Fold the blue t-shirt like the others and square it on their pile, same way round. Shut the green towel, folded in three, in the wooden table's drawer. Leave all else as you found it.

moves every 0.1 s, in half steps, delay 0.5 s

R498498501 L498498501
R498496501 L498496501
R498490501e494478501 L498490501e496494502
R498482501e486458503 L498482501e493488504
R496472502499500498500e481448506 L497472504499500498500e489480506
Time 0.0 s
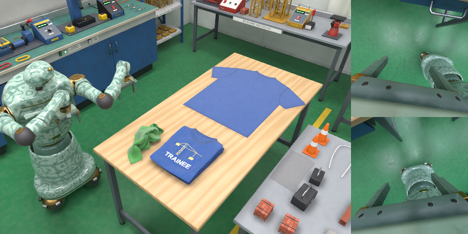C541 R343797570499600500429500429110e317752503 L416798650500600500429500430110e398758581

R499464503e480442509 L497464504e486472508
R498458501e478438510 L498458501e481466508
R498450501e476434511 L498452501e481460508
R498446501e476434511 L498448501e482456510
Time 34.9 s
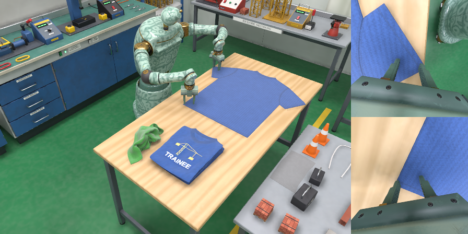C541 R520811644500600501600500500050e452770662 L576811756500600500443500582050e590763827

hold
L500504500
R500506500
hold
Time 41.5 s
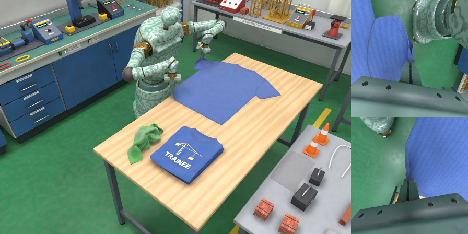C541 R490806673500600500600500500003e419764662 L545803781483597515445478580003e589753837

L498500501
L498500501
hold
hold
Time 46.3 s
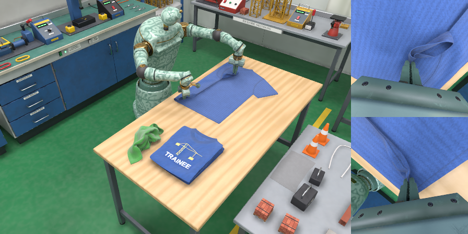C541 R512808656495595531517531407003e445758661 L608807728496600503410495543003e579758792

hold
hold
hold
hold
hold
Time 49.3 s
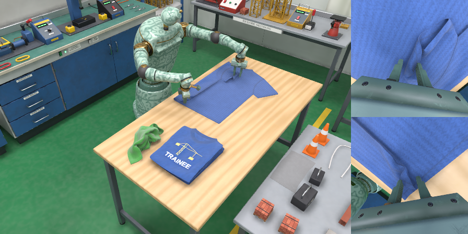C541 R513808649496596527516527405035e447758661 L614808725501600500409501542035e576759786

R504494486481502494500 L509486500487490489500
R503492489483504493503 L504478503488488491504
R502482495485508492500 L497462506490484494500
R503470501489510492504 L492446511489482497503
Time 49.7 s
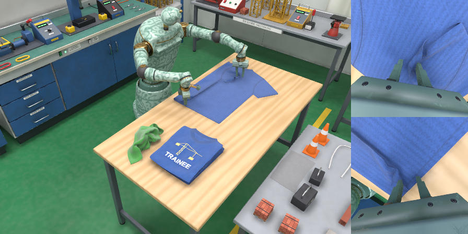C541 R514808644501599515515515402035e446759661 L619807722512599490409515538036e579759791

R506456506491510491500 L489430513489482497500
R507446508490510494503 L486422517491482496504
R509438509490510494500 L484422518492482498500
R510432510492510493503 L484424518492482498500
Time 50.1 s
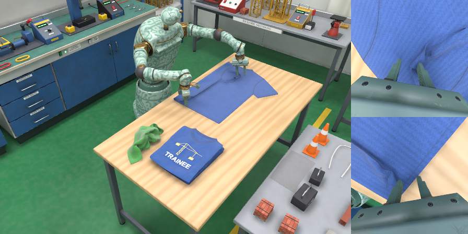C541 R515806642506600503511502401042e442758661 L619801723519597484407523527045e583758799

R509430513492510493500 L484432516490482499500
R509430513491510491500 L484440518491482500500e499460523
R509434513491510491500 L484446516492482502500
R508438511493510492500 L483446514492480502500
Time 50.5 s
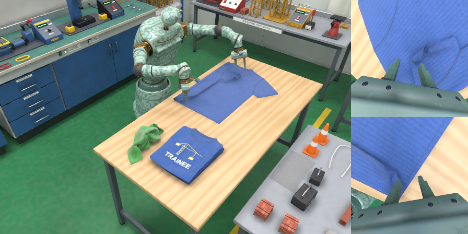C541 R517794643511599495504495400048e441753661 L617786726524595480404527512049e585750805

R508442514495512491500 L481448515492480502500
R507446517495512491503 L479450516493480504500
R508446519497512490500 L479452516491480505500
R509446520497512490500 L479452516490480503500
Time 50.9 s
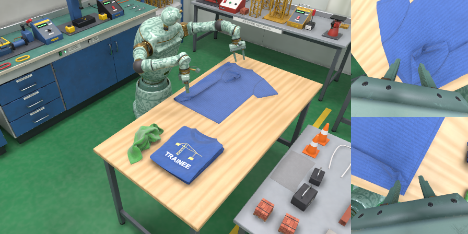C541 R519781645516598488497489401048e440747662 L614774729527594477404527499049e584742810

R507446521497512490500 L477454517492480502500
R506448524499512489500 L475456516493480504500
R504448525499514489500 L472456515493482504500
R504448525497514490500 L472458515493482504500
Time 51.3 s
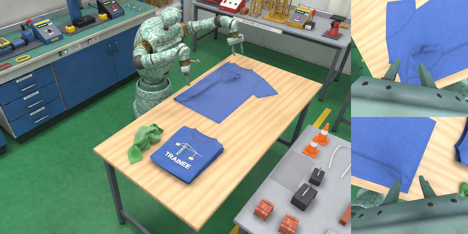C541 R521770648521596483487486402051e441741663 L610764732528593476405525483049e583735814

R505446527497512490500 L473460517490480503500
R505448527497512490500 L473460517490480503500
R504454525498510492500 L474464514493482504500
R503460523498508492500 L477472512495484503500
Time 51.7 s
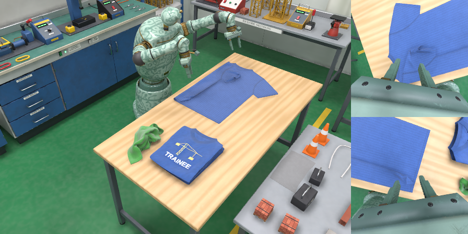C541 R522759653526594479476486404051e441735665 L605754735530592474408521468049e581729817

R502472517499506494500 L482482510496488502500
R502480512500504496500 L488486507498494501500
L495492503498498501500
hold
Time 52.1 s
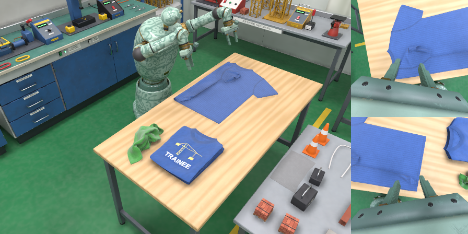C541 R523748658530592475467485407051e441729668 L599746739532591473413517454049e579723821

hold
hold
hold
B501501500
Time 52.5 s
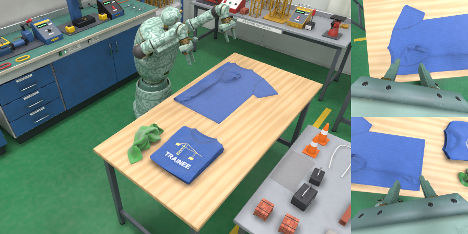C541 R524744661532591473464486408051e441726669 L597743740532591473416515448049e578721822

B502501499
B504502498
B506503497
B508503497
B509504496
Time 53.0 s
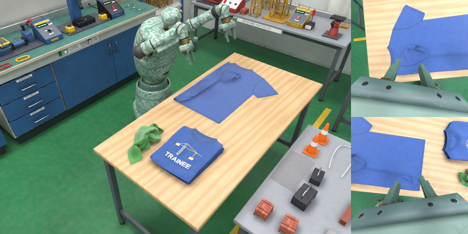C541 R524744661532591473464486408051e442726669 L597743740532591473416514448049e578721822

B510505496
B512505495
B513505495
B515506494
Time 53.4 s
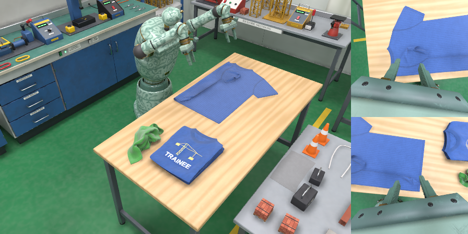C541 R526744659532591473463486408051e443726669 L600744738532591472415514449049e580721821

B516507493
B517508492
B517508492
B518508492
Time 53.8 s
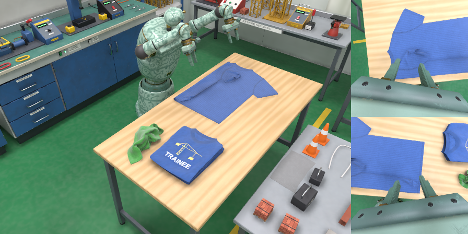C541 R529744656532591473462486409051e446726667 L604744734532591472414514450049e586721817

B519508493
B519508492
B519508492
L496498502 B520509491
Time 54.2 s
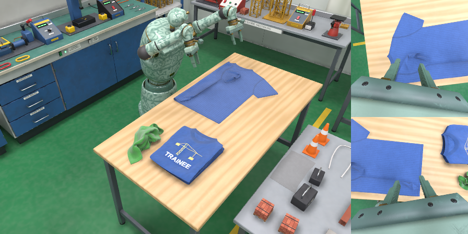C541 R533744653531591472460486410051e450726665 L609744729531591471413514452049e593721812

B520509492
B520508492
B519508492
B519508492
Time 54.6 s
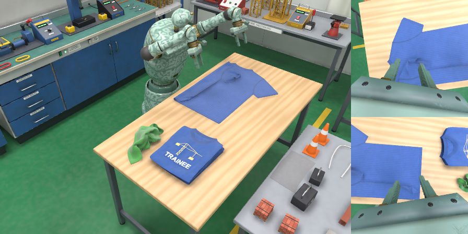C541 R538744648531591471458486411051e455726662 L616744722530591471412514454049e602721806

B518508492
B518508492
R498498501 B517507493
B515507494
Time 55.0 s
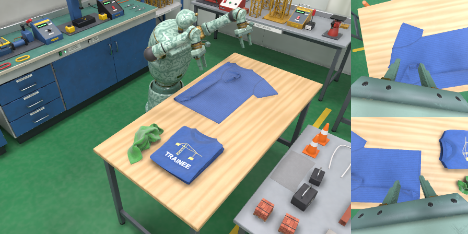C541 R542744643530591471455486412051e461726659 L622744716530591470411514456049e610721799

B514506494
B513506494
B512505495
B511504496
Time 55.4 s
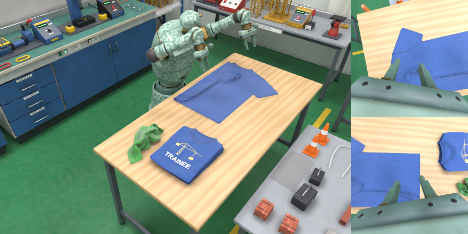C541 R547744639529591470453486413051e465726657 L628744709529591469410514458049e618721793

B509504496
B507503497
B505503497
B504502498
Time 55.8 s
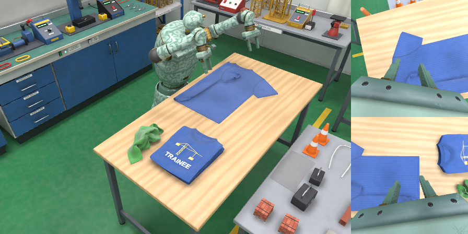C541 R550744635529591469452486413051e469726655 L632744704528591469410514460049e624721789

hold
hold
L498498501
hold
